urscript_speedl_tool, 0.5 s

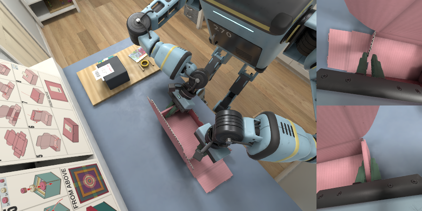R -1 663 309, -60 72 -35, -49 1 87, 9. L 118 627 133, -21 97 -11, -47 0 88, 12. Camera 687, -5 88 47, 100 6 0

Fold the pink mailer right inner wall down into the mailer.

speedl(in_tool([0.074, 0.123, 0.075, 0.01, 0.00, -0.01]), a=5) # right
rq_move(255) # right
speedl(in_tool([-0.018, 0.083, -0.049, -0.47, -0.26, -0.10]), a=5) # left
rq_move(254) # left
